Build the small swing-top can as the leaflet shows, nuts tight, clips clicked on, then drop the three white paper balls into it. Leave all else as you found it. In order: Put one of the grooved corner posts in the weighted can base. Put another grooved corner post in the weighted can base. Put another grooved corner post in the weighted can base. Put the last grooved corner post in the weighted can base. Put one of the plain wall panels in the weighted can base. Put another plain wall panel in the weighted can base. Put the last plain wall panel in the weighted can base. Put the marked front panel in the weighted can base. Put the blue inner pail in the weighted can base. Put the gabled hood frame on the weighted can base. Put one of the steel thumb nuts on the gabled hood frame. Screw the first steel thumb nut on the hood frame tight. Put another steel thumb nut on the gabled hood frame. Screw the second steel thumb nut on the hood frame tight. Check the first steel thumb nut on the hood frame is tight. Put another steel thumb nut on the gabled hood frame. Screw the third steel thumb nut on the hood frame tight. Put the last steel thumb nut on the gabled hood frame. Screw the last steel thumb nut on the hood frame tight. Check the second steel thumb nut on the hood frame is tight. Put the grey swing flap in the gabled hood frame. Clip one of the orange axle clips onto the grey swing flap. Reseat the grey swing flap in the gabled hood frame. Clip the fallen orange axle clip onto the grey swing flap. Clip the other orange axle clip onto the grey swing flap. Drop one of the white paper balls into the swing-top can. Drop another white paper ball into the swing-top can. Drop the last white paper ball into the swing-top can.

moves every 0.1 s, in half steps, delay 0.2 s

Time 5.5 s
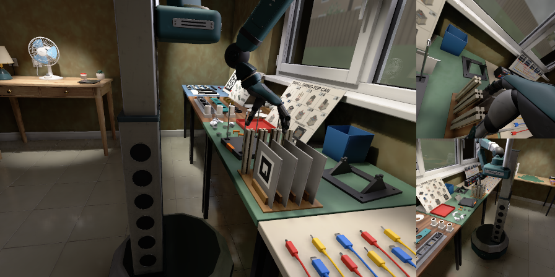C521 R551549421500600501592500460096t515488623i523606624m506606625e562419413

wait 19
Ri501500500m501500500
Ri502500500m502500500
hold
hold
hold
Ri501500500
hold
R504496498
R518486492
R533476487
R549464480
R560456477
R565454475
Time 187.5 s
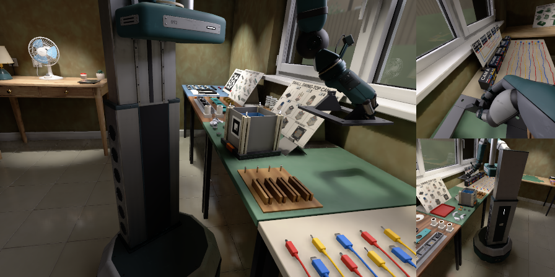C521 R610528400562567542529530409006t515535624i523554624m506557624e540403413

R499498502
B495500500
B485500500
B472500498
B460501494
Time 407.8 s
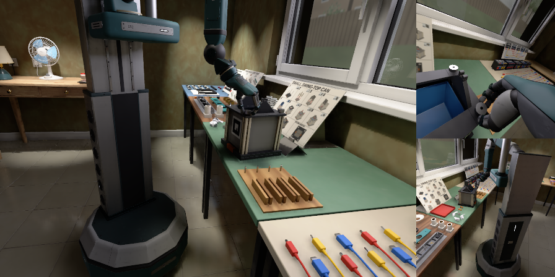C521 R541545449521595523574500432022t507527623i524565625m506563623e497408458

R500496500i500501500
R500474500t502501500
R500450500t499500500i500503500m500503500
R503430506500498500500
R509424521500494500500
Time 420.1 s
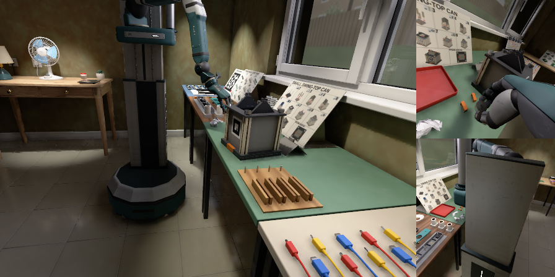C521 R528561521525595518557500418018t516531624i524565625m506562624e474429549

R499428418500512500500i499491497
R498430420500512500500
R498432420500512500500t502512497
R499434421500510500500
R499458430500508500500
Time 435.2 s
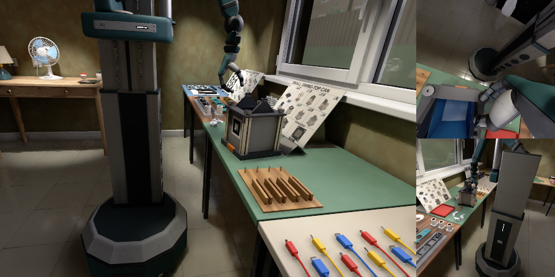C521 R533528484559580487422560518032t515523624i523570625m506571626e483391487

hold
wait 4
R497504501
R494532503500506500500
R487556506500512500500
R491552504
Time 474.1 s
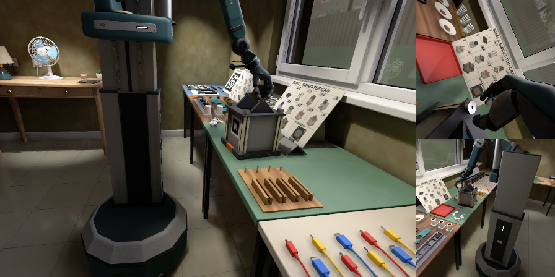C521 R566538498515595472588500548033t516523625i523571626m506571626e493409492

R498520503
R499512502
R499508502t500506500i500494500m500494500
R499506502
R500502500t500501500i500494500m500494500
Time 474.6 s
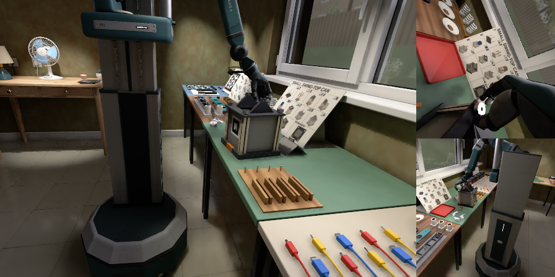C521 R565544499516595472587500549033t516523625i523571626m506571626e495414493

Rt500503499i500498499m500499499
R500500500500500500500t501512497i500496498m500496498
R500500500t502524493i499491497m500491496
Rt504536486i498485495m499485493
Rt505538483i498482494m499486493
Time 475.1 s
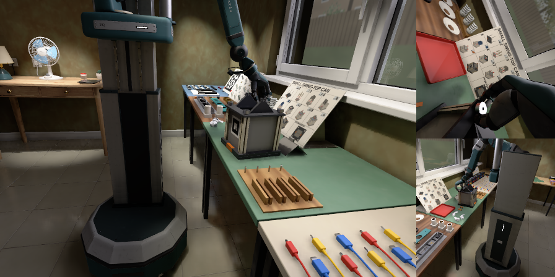C521 R565545499516595472587500549022t515526624i523563625m506564624e495414493

R503500502502504501500t505538483i497481493
R505498499517524507500t505536484m500489495
R506498497533544515500t505533486i497483494m500491496
R507496495539554513500t507529489i499486495m500492497
R507496492542558508500t509526491i499489496m500493498
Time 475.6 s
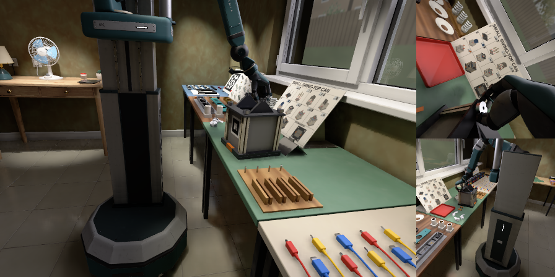C521 R564545499509597479593499538017t511529624i523562625m505560623e495415492

R504498493542558503500t510522493i499492497m500495498
R503498495542558499500t511519495i499494498m501496499
R501500494542558495500t511516496i499495499m501498500
R500500496542554492500t512515496
R501500498527534493500t512514496i499495498m500497499
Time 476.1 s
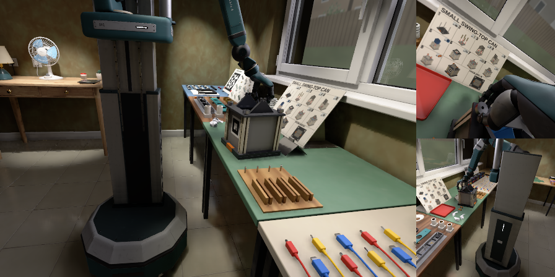C521 R564545498502599512600499490017t509529624i523561625m506560623e495415489

Rt513513497
Rt509515496
Rt506520494i498493497m500494498
Rt504517495i499494498m500495498
Rt501506499i500498500m500498500
Rt500499500i500501500m500501500
Rt500497500i500503500m500504500
Rt501495500i500506500m500506500
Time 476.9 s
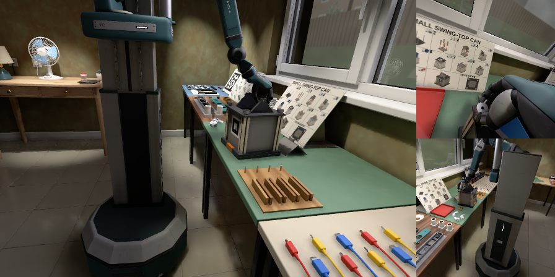C521 R564545498511595530594500466019t515527624i524561625m506561623e495415488

Ri500508501m500508501
hold
Rt500499500m500506502
R500502500496496500500t499501500i500502500m500505502
R501500503475470499500
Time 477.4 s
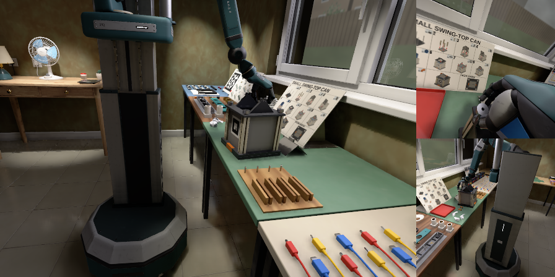C521 R565545499511595530594500465032t516522624i524569625m506569624e495415488

R500500507453442498500m501505502
R501500510444430497500
R499502509442428496500m500499500
R498502508441426494500m500497499
R498504508446432494500i500495500m500493499
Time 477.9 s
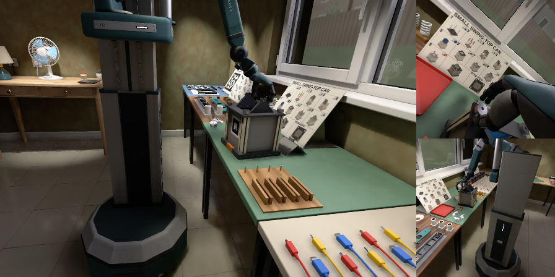C521 R565545499507600499599493509034t516523624i524571625m507574626e495415490

R499504506467458497500
R499502502488484500500i500495500m500495500
Ri500495500m500495500
Rt500499500i500496500m500495500
Rt500506499i500497499m499497499
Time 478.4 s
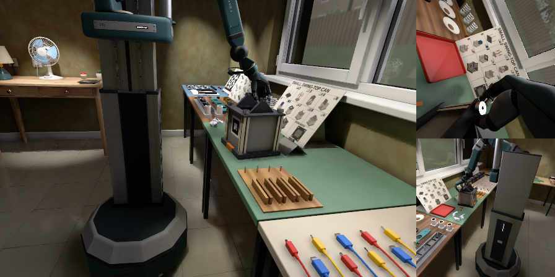C521 R565545499515595472587500549027t515524624i524566625m507567625e495415492

Rt502522494i498490497m499491496
Rt503535487i497484494m499486493
R500498500503504499500t503529490i498486495m500489495
R504498498518524506500t503530488i498483494
R506498497534546513500t503532487i498482493m499490496
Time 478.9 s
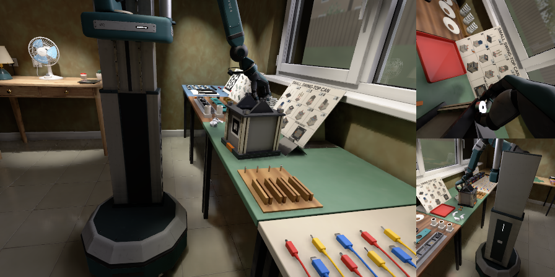C521 R565545499515595472588500548018t515528624i523563625m506559623e495415492

R506498494540556514500t504529488i498483494m499492496
R506496494541556510500t505522493i498488496m499495498
R504496493540556502500t507515495i498491497m500498499
R502498492542558499500t509514496i498493497
R500500493542558495500t511513497i498494498
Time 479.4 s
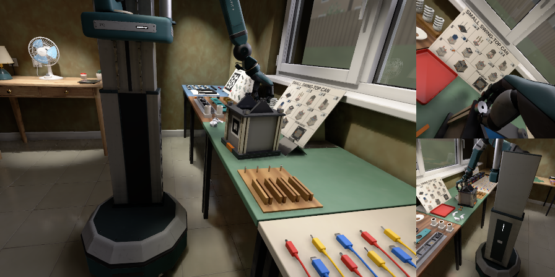C521 R565545498500600500600500506015t509530623i524561625m506559623e495415490

R499500495543554490500t512512497
R501498498527534493500t513515496i498492498m500496499
Rt514516496i498490497
R504500500
R503500502501502498500t515516496
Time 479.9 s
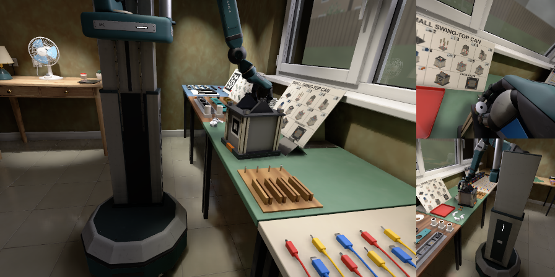C521 R564545498510595529594500466015t508530623i524562625m506559623e495415488

hold
Rt516514496i498491497m500497499
R505500503503502499500m500498499
R503500502512514495500t515513497
R502502501522524490500
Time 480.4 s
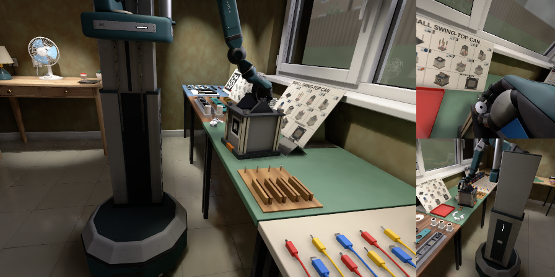C521 R564545498511595530594500465015t509530623i524562625m506559623e495415488

R500504500527528486500
R502504501528528484500
R503504502519518488500t508512497i499493497
hold
Rt508514496i499492497m500497499
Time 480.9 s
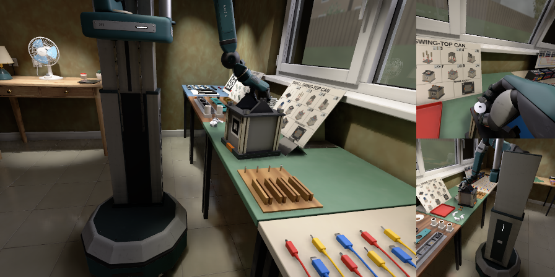C521 R564545497527586543585500447014t508531622i523562625m506559623e496417487

Rt509516496i499490497m500496499
Rt507513497i499492498
Rt502504499i499497499m500499499
Rt500499500i500501500m500501500
Rt500497500i500504500m500504500
Rt500496501i500504500m500505501
R507504504t501496501
Rt502496501
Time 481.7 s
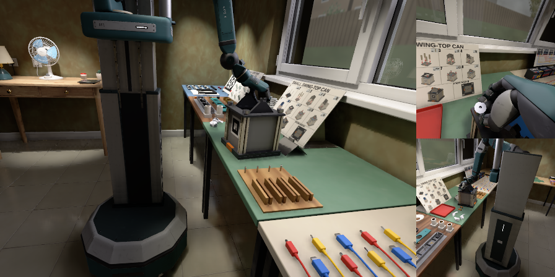C521 R564544497528585544584500446015t507531622i524564625m506559622e496418487

Rt503496501m500501500
R503502502t504495502
R503478502
R503450499t512494503m501504502
R502428489497500501500t509506500i500497499m501500501
R503422474494500503500t506508499i500496499m500499500
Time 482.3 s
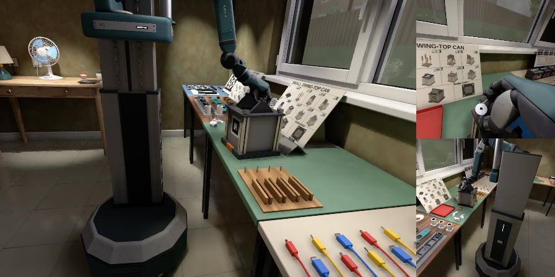C521 R564543498529585544584500446025t507526623i523567625m506564623e496416487

R510448443487498506500t501503501i500499501m500499501
R516480412481496510500t501506499i500498500m500497499
R519496395477494512500t500497501i500502501m500501501
R516498392476494514500i501500500
R514498392479494513500i500501500
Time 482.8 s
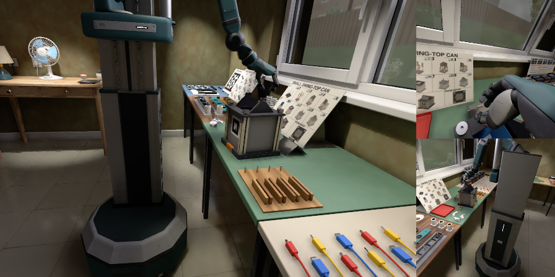C521 R566528489526589538585498447020t515530624i523565625m506565625e490403481

R512498391480492514500
R508498391479492516500
R501498390482492515500
R497498390482492515500
R494498390484490516500
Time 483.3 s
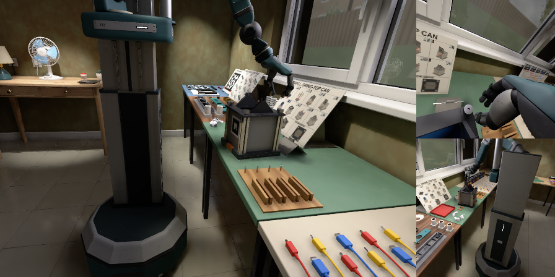C521 R570528460511597520588499453022t515528624i524565625m506565625e489405468

R490500390484490516500
R487500391487490515500
R484500392487490515500
R483506393488490516500
R485524406490490513500
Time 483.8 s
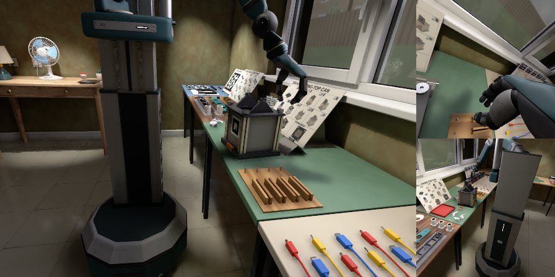C521 R568528427494600504592507461022t515528624i523565625m506565625e487409455

R488544426492492509500
R491554451496494507500
R494556474
R498548487
R499534495498500499500
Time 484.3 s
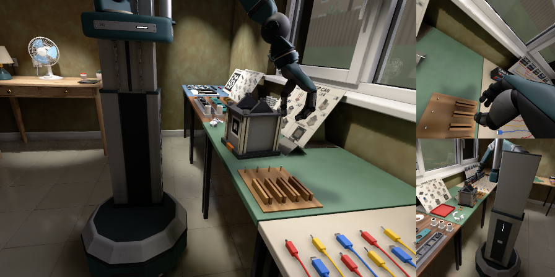C521 R564535406483598496593515467022t515528624i523565625m506565625e487421445

R498518499
hold
R500500500500500500500
R500498500
B500500501
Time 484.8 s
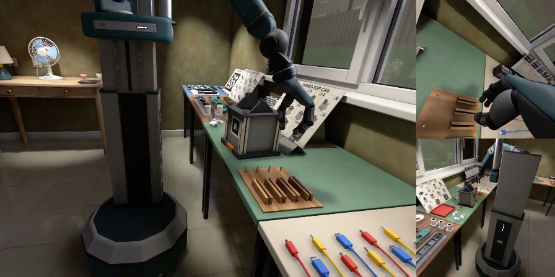C521 R563545403482598495593515468022t515528624i523565625m506565625e488428443

B502500508
B505500520
R502500501 B508500535
B511500548
R501500503 B513501559
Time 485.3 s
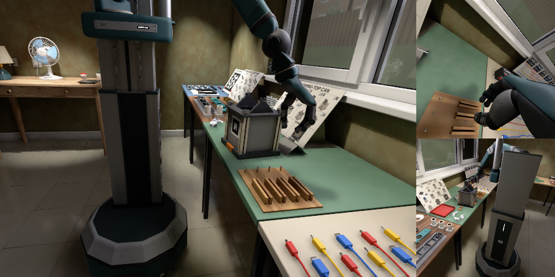C521 R567544408482598494595515472022t515528624i523565625m506565625e490428444

B515501566
B516501570
R500500500 B517501572
B516501571
B515501566
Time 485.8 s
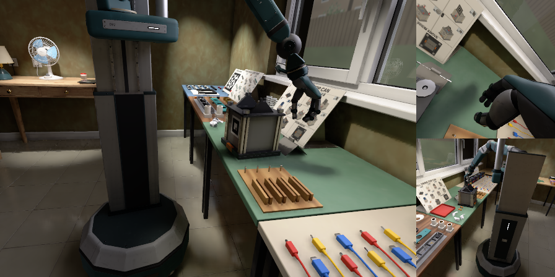C521 R587544440484598490599515495022t515528624i523565625m506565625e502428456

B513501558
B511501548
B508501535
R498500499 B505500521
R499498497
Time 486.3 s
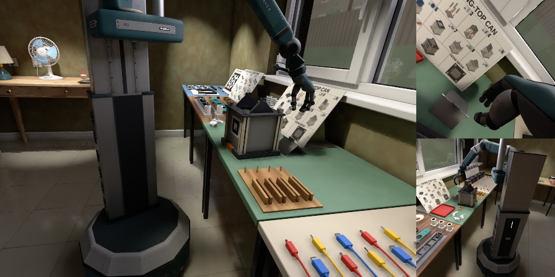C521 R597544473487598487597515517022t515528624i523565625m506565625e511428470

R499498497
hold
hold
R500500500
hold
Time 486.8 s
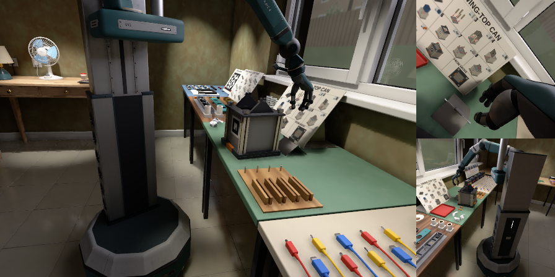C521 R597544476487598487597515519022t515528624i523565625m506565625e512428473

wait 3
R500504500
R500532500
R503564499
R505578499
R505576499
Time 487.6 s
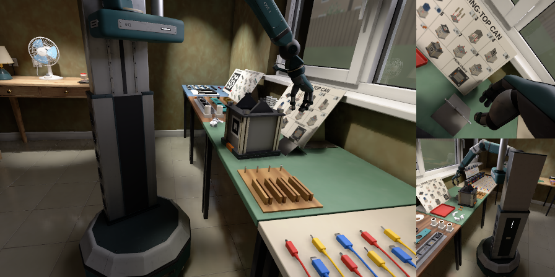C521 R598547476487598487597515519022t515528624i523565625m506565625e512431473

R502570501
R500558500
R500534500
hold
hold
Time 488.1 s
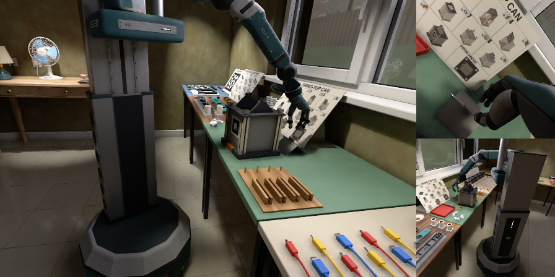C521 R598567476486598487597516519022t515528624i523565625m506565625e513451472

R500498500500500500500
hold
hold
hold
hold
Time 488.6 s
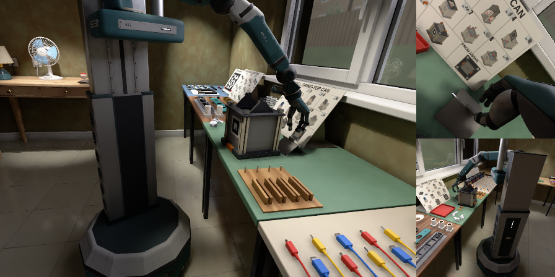C521 R599568476487598487597516519022t515528624i523565625m506565625e513452472

R500500500
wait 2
R500530500
R502556501
R500556500
R500538500
R498520499
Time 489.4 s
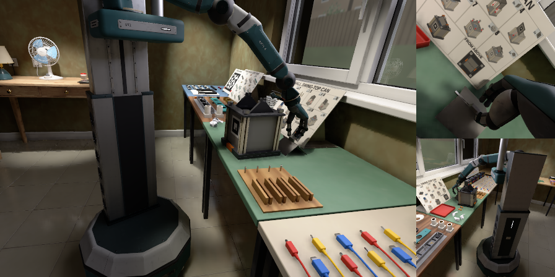C521 R599576476486598487597516519022t515528624i523565625m506565625e511461473

hold
hold
Rt500505500i500496500m500495500
hold
Ri500496500m500495500
Rt500504500i500496500m500495500
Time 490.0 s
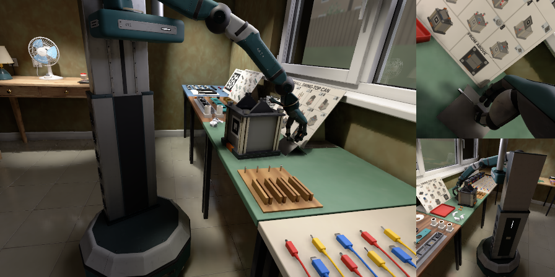C521 R599579476487598487597516519022t515528624i523565625m506565625e509468472

Rt500503500i500496500m500495500
Rt500504500i500496500m500495500
Rt500504500i500496500m500495500
Rt499500500i500496500m500499500
Rt500499500i500495500
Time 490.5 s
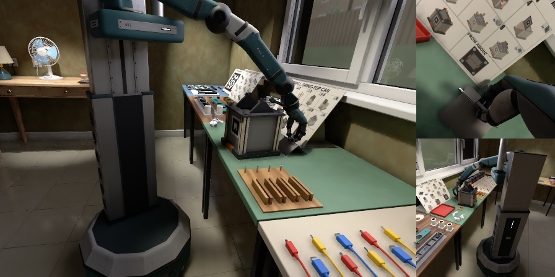C521 R599579476487598487597516519008t516535624i523558625m506557625e509468472

Rt500501500i500498500m500498499
Rt501509498i500498499m500495498
Rt501515495i499497498m500493497
Rt502518493i499494497m499492496
Rt501517494i498494497
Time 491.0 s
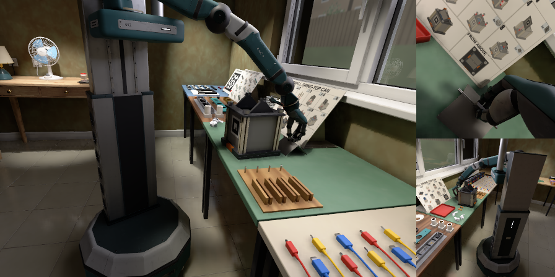C521 R599579476487598487597516519006t515534625i524555626m506555625e509468472

Ri498493497
hold
hold
R500486500
R500470500
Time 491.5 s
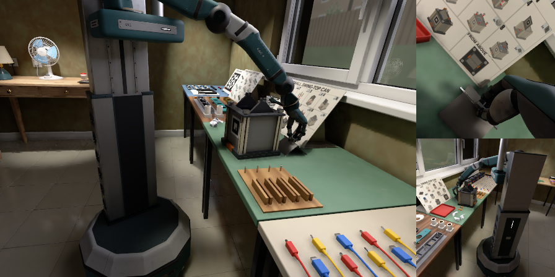C521 R599579476487598487597516519003t515536624i523555625m506554625e509468472

R502448501
R506430501
R510414503
R511408504
R512406503
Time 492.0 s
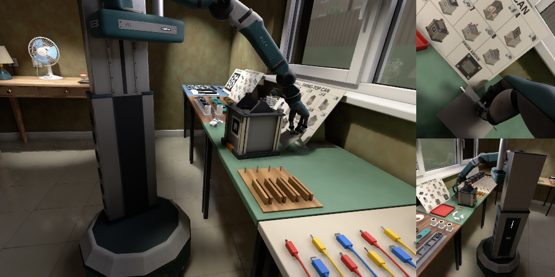C521 R600569476487598487597515519003t516537624i523555625m506554625e512455473

R512406503
R513406505
R513406505499498502500
R511406504
R507406504
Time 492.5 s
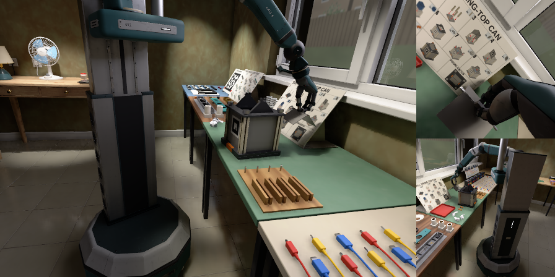C521 R603544477487598487597515519003t516537624i523555625m506554625e513433473

R494408506
R473416510500498500500
R444434514
R418456515499498502500
R403478516499496502500
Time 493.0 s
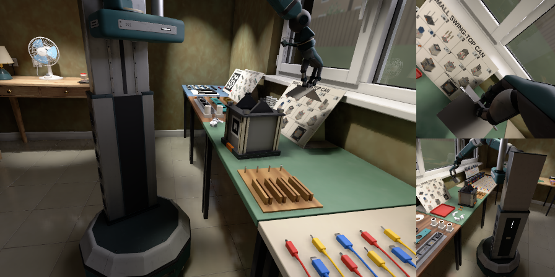C521 R603521478487598486597515520003t516537624i523555625m506554625e508413474

R399494515499496502500
R397500514501496503500
R399502515501496503500
R398502517501496503500
R396500516499496502500t500515495m500492496
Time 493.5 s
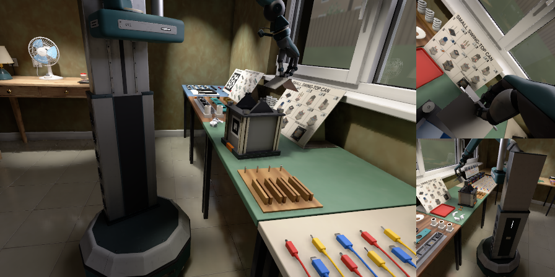C521 R577513483488598486596515524003t516537624i523555625m506554625e496392476

R397500514499494502500
R403502516499494502500
R428508512
R458512508502498501500
R484508504
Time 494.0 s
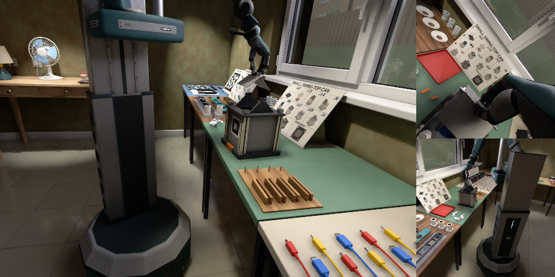C521 R549513487489598485595515529003t515537624i523555625m507554625e486380478

R495504501
R500500500499500502500
hold
hold
R500500500500500500500 B501500500
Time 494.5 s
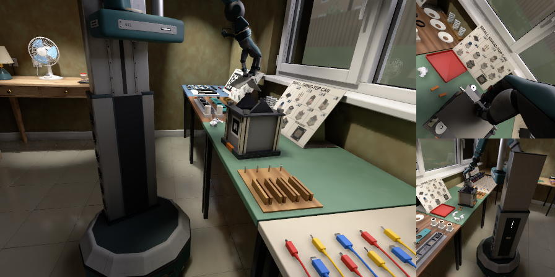C521 R544515488488598485594516529003t515537624i523555625m507554625e485379478

B510500500
B525500501
B539500502
B546500502
B545500501
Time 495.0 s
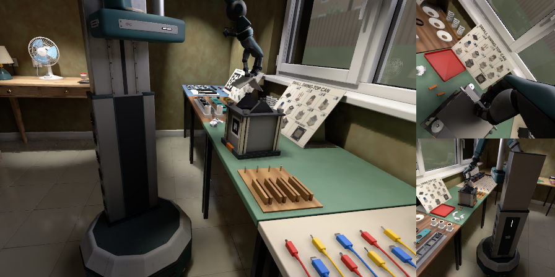C521 R546515484488598485594516529003t515537624i523555625m507554625e488379474

B535500501
B520500501
hold
hold
hold
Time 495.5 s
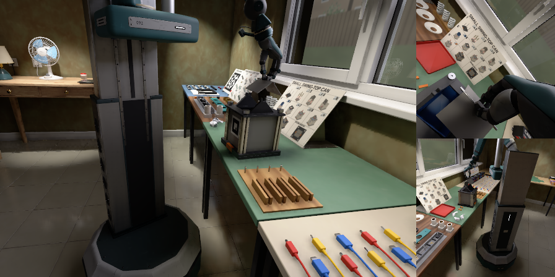C521 R559515468488598485594516530003t515537624i523555625m507554625e500379459

hold
hold
hold
hold
hold
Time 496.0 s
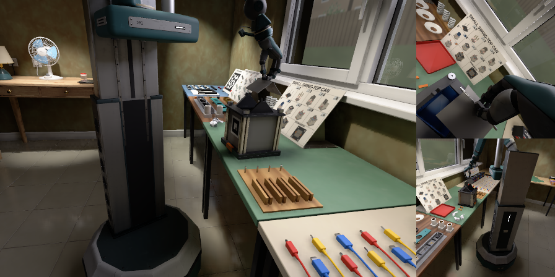C521 R559515468488598485594516530003t515537624i523555625m507554625e500379459

hold
hold
hold
hold
hold
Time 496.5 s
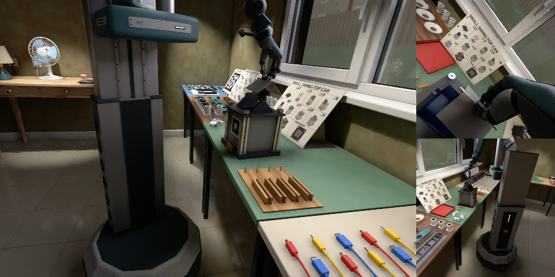C521 R559515468488598485594516530003t515537624i523555625m507554625e500379459

hold
R493504508501498498500
R484510516500498496500
R477518524502496492500
R472524528502494492500
R476528525502494492500
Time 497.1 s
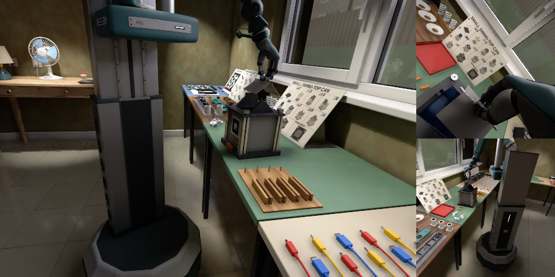C521 R557516470490598486594514531003t515537624i523555625m507554625e500380460

R484532520
R491534511
R498532503501500498500
R497520501
hold
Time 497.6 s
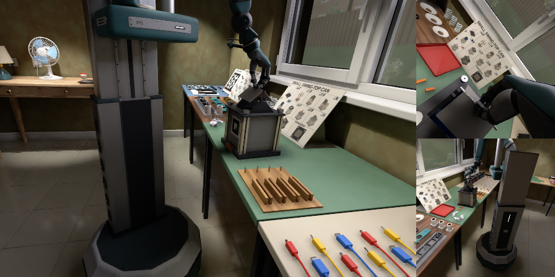C521 R552525475496599487593509535003t515537624i523555625m507554625e504385463

hold
R500498500
hold
hold
hold
hold
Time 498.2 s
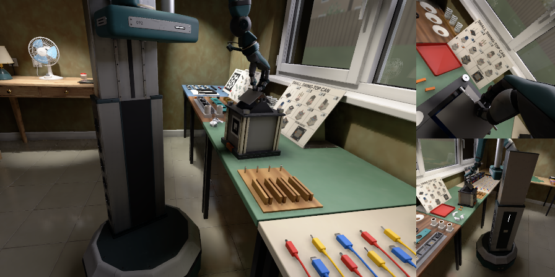C521 R552527475496599487594508535003t515537624i523555625m507554625e506387464

R502504501500500504500
R504508500498500508500
R504506500
R502506501
R500506500
R500508500
